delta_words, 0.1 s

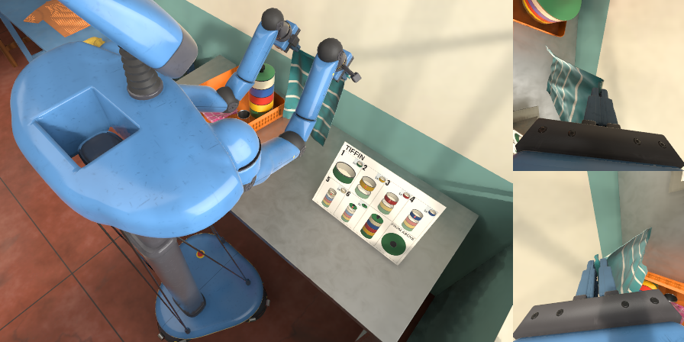R 315 820 1013, 42 78 47, -53 63 -57, 9. L 147 818 1172, 44 78 45, 53 -63 56, 3. Base. Camera 1298, 0 81 58, 100 1 0

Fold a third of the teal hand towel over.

R right 1 down 3 near 2 cw 1 close 5 L left 2 down 3 away 1 tipaway 0 open 3 B500500500
